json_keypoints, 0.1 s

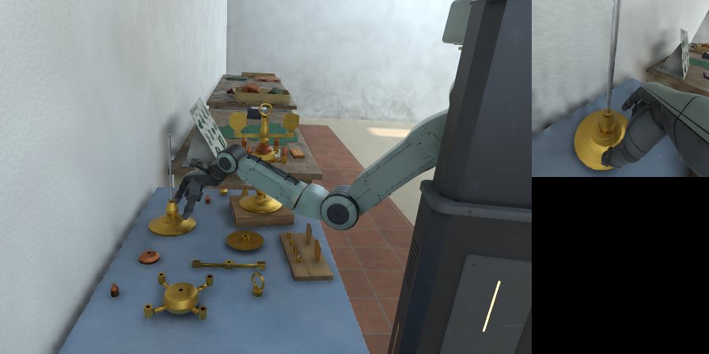R 296 733 67, -21 39 -89, 85 52 3, 65, tips 20 0 149, 20 115 150, 8 53 90, -14 48 80. Base. Camera -787 351 602, 93 10 -35, 13 -99 5
{"arm": {"points": [321.0, 686.2, 174.4, 259.3, 711.4, 65.9, 332.0, 755.5, 68.2], "thumb": [19.9, -0.3, 148.6], "index": [19.7, 115.1, 150.0], "middle": [8.1, 52.8, 89.6], "ring": [-13.6, 48.3, 79.6]}, "base": [0.0, 0.0, 0.000]}

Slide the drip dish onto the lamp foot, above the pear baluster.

{"arm": {"points": [321.1, 647.1, 180.1, 261.9, 668.4, 71.7, 318.3, 713.0, 73.6], "thumb": [19.9, 10.2, 148.1], "index": [19.7, 105.7, 149.9], "middle": [8.1, 52.8, 89.7], "ring": [-13.5, 48.8, 79.5]}, "base": [-0.1, 0.0, 0.000]}
